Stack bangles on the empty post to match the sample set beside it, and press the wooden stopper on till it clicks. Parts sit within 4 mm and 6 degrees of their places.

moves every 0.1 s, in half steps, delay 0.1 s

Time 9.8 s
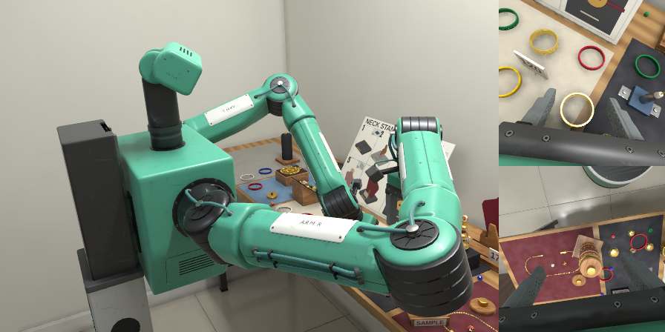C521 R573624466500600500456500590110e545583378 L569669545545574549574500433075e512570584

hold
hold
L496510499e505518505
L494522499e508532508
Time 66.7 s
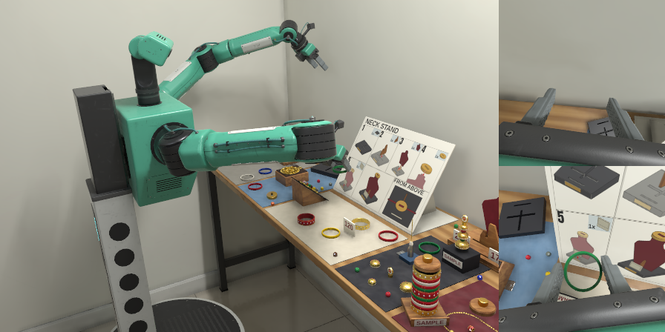C521 R566650645545574549574500433056e532585531 L565579746562575525537500407075e441561748

R484472613e526482613
R480474612
R476476613
R471478610e507492614
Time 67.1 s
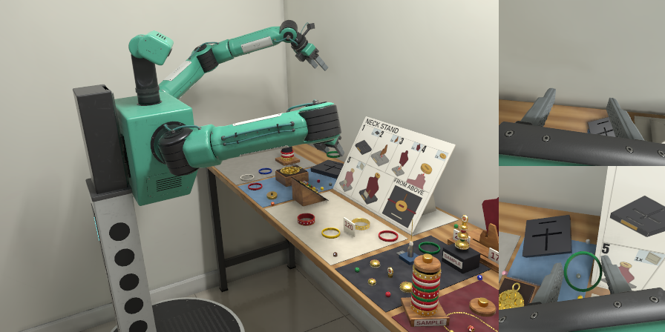C521 R564644669545574549574500433056e536582554 L565580746562575525537500407075e441561748

R465480609e501492613
R461482608e494492611
R456486607
R452486606
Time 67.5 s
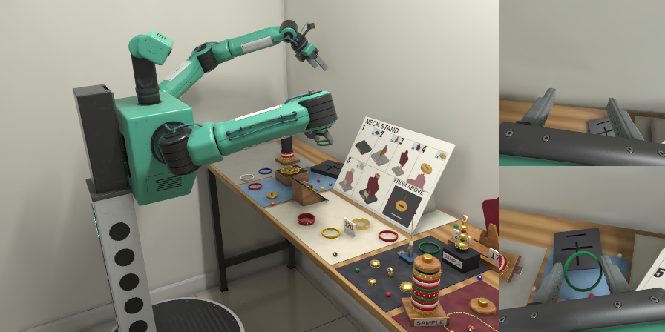C521 R557641692545574549574500433056e535580577 L565579746562575525537500407075e441561748

R448488601
R444490600e471502608
R440492599e464502607
R435494596e461506600
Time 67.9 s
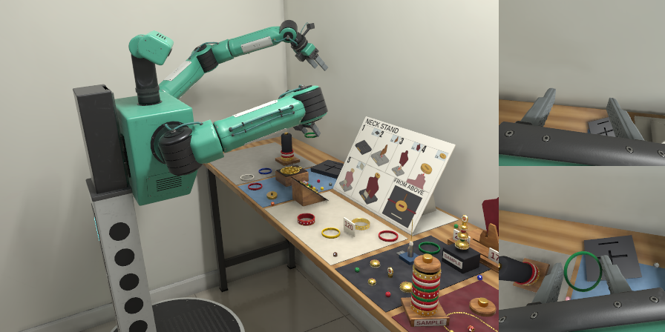C521 R546639714545575549574500432056e529580599 L565579746562575525537500407075e441561748

R432496595e456512597
R432498591
R434500586
R445502571
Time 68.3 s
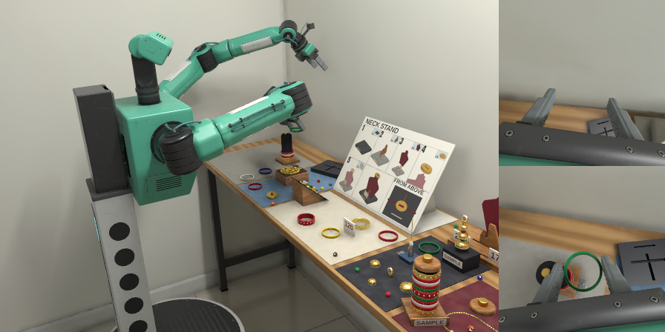C521 R532639734545575549574500432056e519582619 L564580746562575525537500407075e441561748

R461502551
R479500526
hold
hold
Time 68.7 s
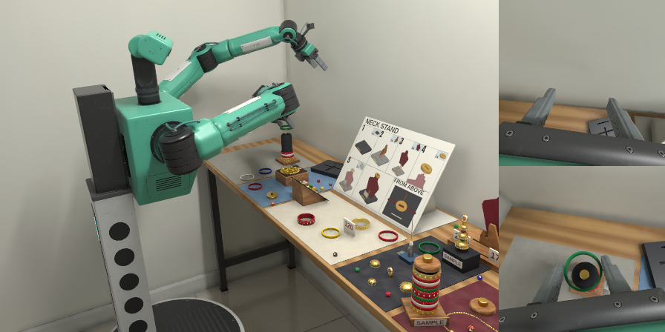C521 R525640744545574549574500432056e514584626 L564579746562575524537500407075e441561748

hold
hold
hold
R499498494
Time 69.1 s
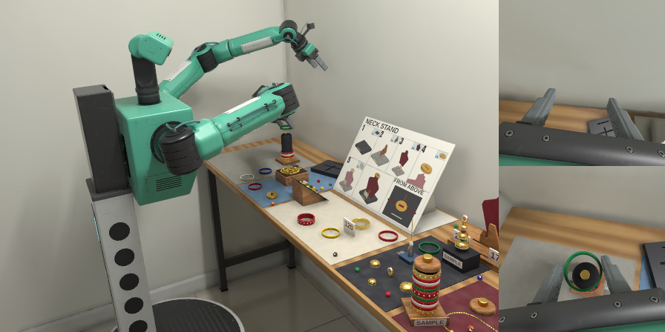C521 R525640744545574549574500433056e514584626 L564579746562575525537500407075e441561748

hold
R501498494
hold
hold
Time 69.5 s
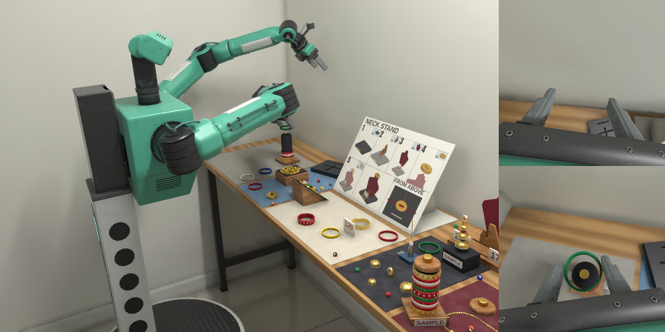C521 R525640743545574549574500433056e515584625 L564579746562575525537500407075e441561748

hold
R495506497
R495516497
R495526497
R499532496
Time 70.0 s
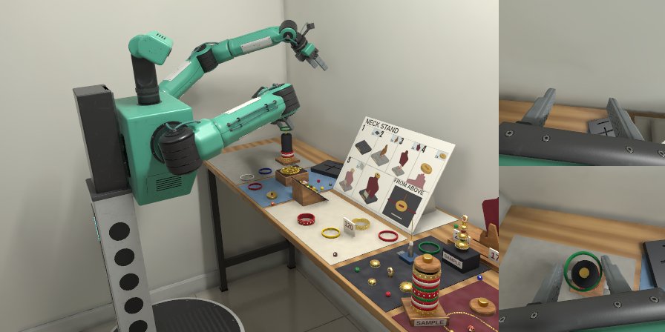C521 R525643743545574549574500433056e515586625 L564579746562575525537500407075e441561748

R499540496
R500546498
R498552499
R500554498e496530509
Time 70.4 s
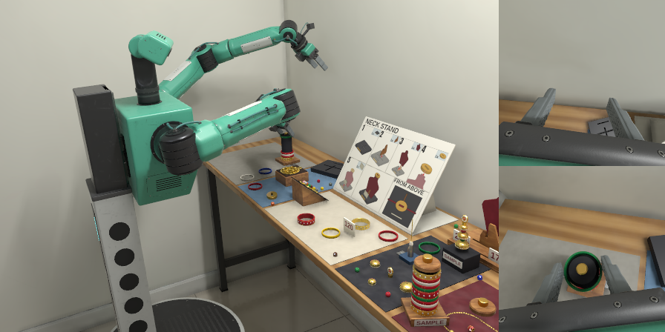C521 R525652743545574549574500433056e515591627 L565579746562575525537500407075e441561748

R499556496
R499548496
R497540497
R498524499500500500520
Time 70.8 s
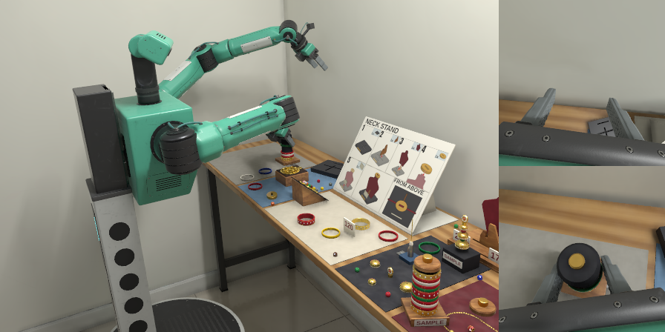C521 R525663743545574549574500433055e514597628 L564579746562575525537500407075e441561748

R498510499
R499502496
hold
hold
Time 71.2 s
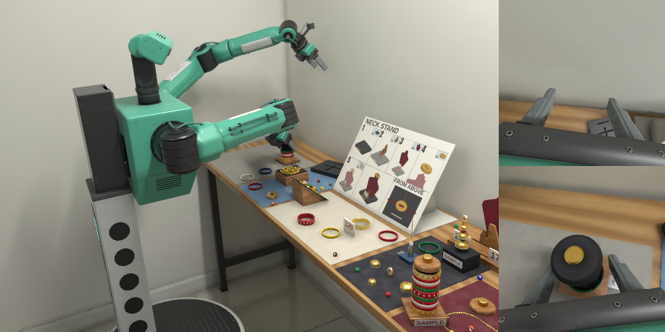C521 R525666743545574549574500433076e514598628 L564579746562575525537500407075e441561748

hold
R491478480
R485458456
R486448425502504500500
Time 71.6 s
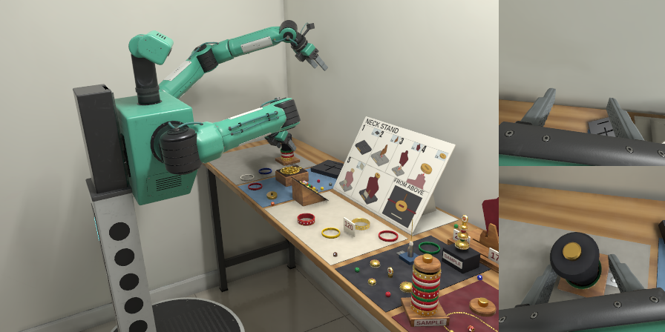C521 R523662739545574549574500433076e517594625 L565580746562575524537500407075e441561748

R491452403500508502500e541450432
R498460389500514502500
R505466384500518500500
R510474382500520500500
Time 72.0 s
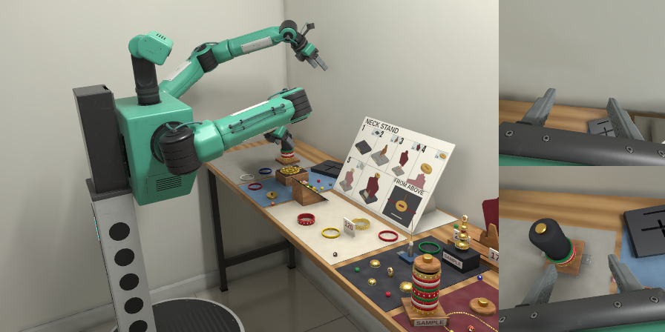C521 R523654718549574546568501427076e525585610 L565579746562575525537500407075e441561748

R516478381498520500500e531470423
R520484380498522500500e526472422
R524484381498522500500e524476420
R528488380498522500500e522482414
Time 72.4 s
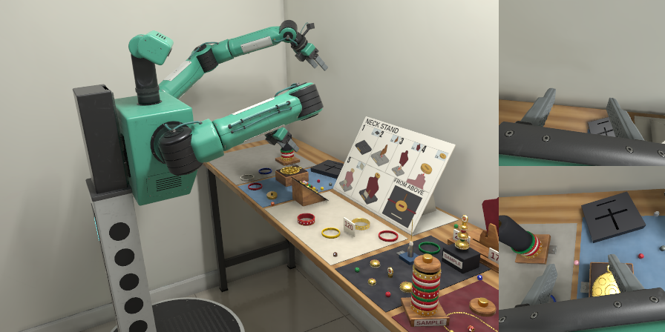C521 R527650694555574538556501417076e531579593 L564580746562575524537500407075e441561748

R531490381500524500500e518488415 L498500492
R533494381500524500500e516490412 L493512473500502500500
R537494382498524500500 L488524449500504500500
R539494381498526500500 L482536424502506500500
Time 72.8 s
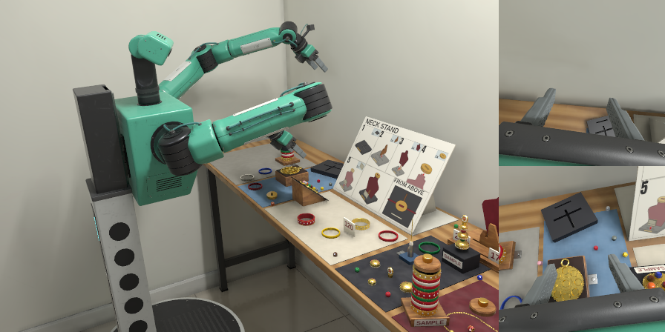C521 R533648670561574529543501410076e534576574 L564582741562575524536500407075e440561749

R541496381498526500500e504500408 L480546408500508500500
R544498384500526500500e500498407 L478548400500510500500
R544500386500526500500e496502406 L477550398500512500500
R547502388498526500500e492508409 L476548395500512500500
